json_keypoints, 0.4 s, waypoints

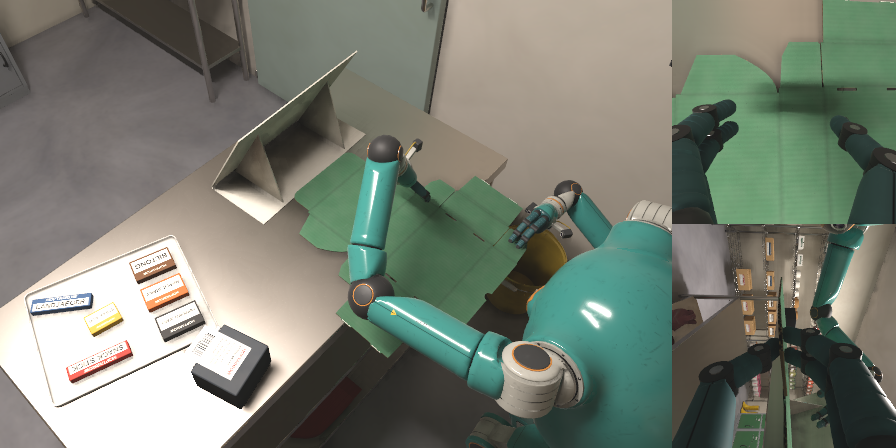R 303 -173 -13, 7 100 1, -8 -1 100, 0, tips 0 -9 144, 12 5 146, -12 5 146. L 567 -62 93, 1 -50 -87, -100 6 -5, 90, tips 0 54 146, 12 -53 147, -12 -53 147. Base. Camera 63 755 1158, 41 -45 -79, -74 -67 0
{"right": {"points": [295.0, -292.6, -13.8, 303.9, -172.9, -22.5, 302.3, -173.0, -2.5], "thumb": [0.0, -8.7, 144.2], "index": [11.5, 4.9, 145.7], "middle": [-11.5, 5.3, 146.0]}, "left": {"points": [565.3, -1.8, 197.0, 511.9, -58.6, 90.4, 621.8, -65.4, 96.0], "thumb": [0.0, 54.1, 145.5], "index": [11.5, -53.1, 146.7], "middle": [-11.5, -53.2, 146.7]}, "base": [0.0, 0.0, 0.000]}

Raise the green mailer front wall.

{"right": {"points": [323.6, -291.3, -7.8, 331.6, -171.6, -17.2, 330.5, -171.6, 2.8], "thumb": [0.0, 16.1, 128.7], "index": [11.5, -14.8, 134.7], "middle": [-11.5, -14.7, 134.9]}, "left": {"points": [565.2, -1.5, 196.8, 511.7, -58.3, 90.2, 621.8, -65.1, 95.8], "thumb": [0.0, 54.2, 145.1], "index": [11.5, -53.4, 146.6], "middle": [-11.5, -53.4, 146.6]}, "base": [0.1, 0.1, 0.000]}
